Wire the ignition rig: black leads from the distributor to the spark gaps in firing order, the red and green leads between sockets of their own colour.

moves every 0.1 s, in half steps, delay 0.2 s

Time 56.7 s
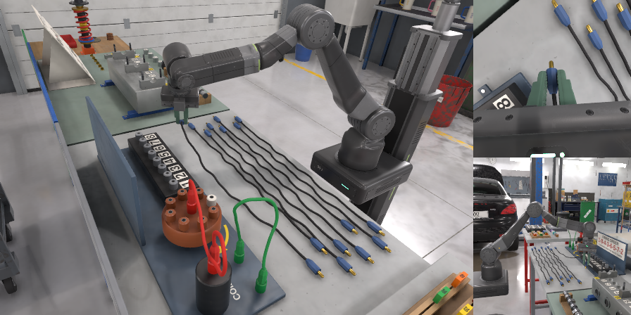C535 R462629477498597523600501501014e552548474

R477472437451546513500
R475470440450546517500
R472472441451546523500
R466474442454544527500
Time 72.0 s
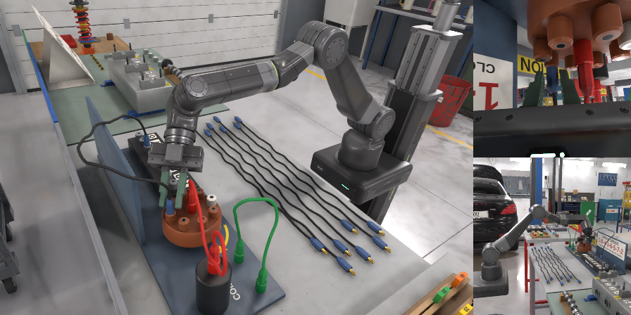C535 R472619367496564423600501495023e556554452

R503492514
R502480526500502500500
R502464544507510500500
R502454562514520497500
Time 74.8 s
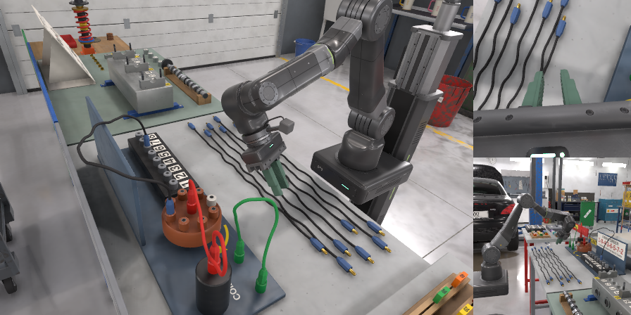C535 R536626391547581466442500419023e579535456

R535526473481532485500
R522520481488520492500
R512510489
hold
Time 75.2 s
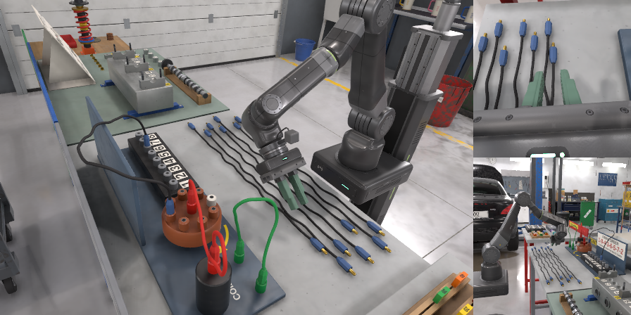C535 R546632385544566440419500441023e581533459

R502500501500500500500
hold
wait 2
R507506490
R515516477
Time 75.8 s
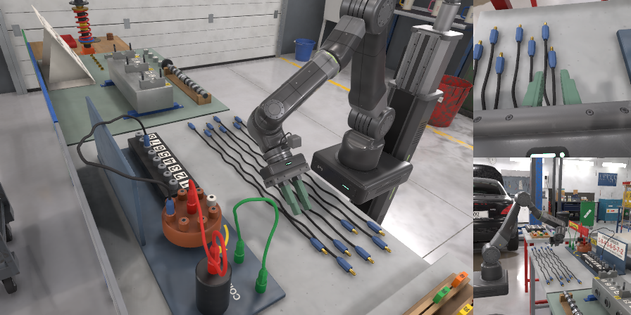C535 R547634384543564437417500444023e582533459

R525530462
R533540454
R531540456
R526534464497502501500
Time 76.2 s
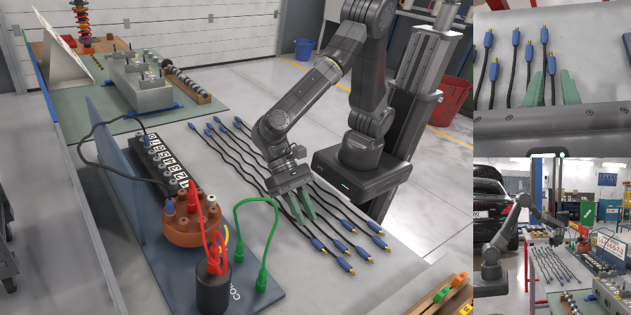C535 R551638378543565437417500444023e581535456

R518524476
R512514486500500500500
hold
hold
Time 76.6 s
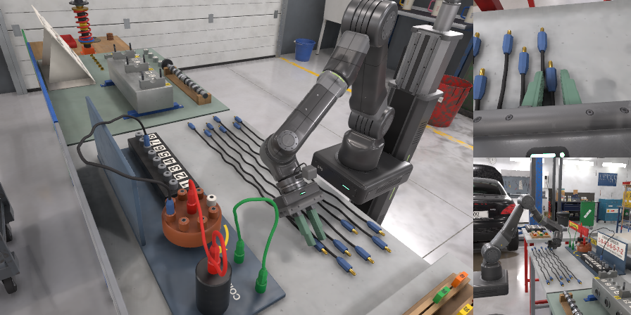C535 R556645370542564436417500444023e581538449

hold
R501500503500500500496
hold
R500498500
R497498498
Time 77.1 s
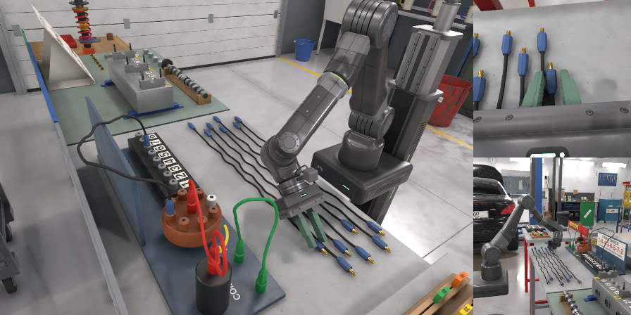C535 R556646370543564436417500444023e581539448

R493498496
R491498496
R494500498
R498506499
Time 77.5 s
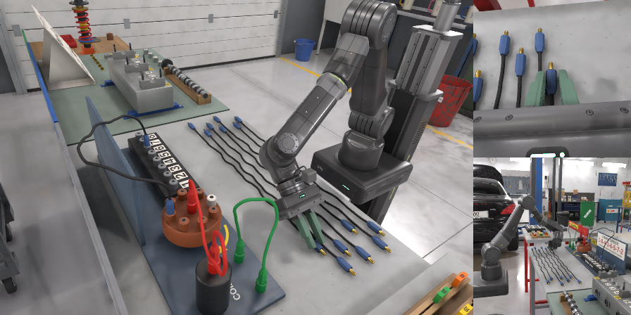C535 R555646369543564437417500444019e580539448

R500506500
hold
hold
R502498501500500500481
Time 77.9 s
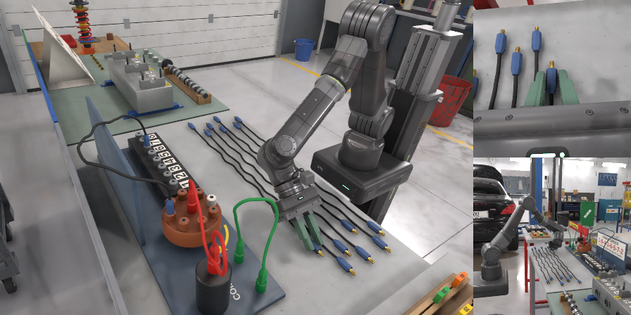C535 R554647369543564436417500444019e579540447

hold
hold
R501500503
hold
hold
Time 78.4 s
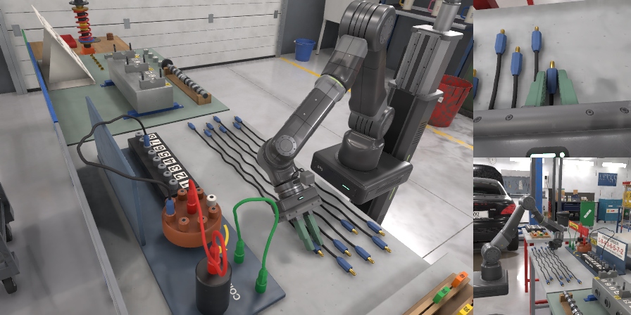C535 R554647369543564437417500444015e579540447

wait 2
R502482504504496505500
R501462506511490509500
R500436507521480516500
R498422511528470523500
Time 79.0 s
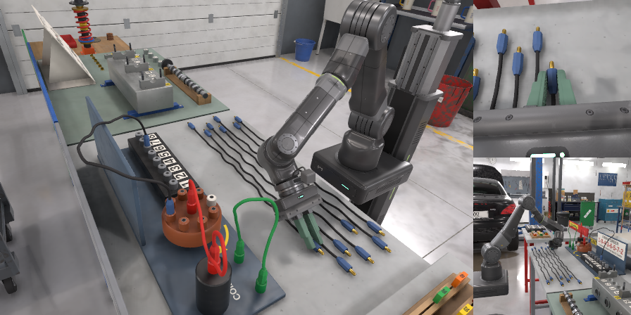C535 R554645369543566439418500442014e580539447

R490412512532464531500
R476412511535460538500
R454420508533458541500
R435428507529458543500
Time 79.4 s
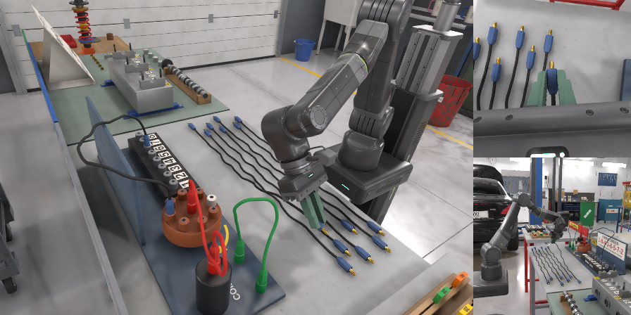C535 R552628371539584464433499426014e589534449

R416442507528460545500
R406454505524460547500
R396464501520458549500
R393470499516458552500
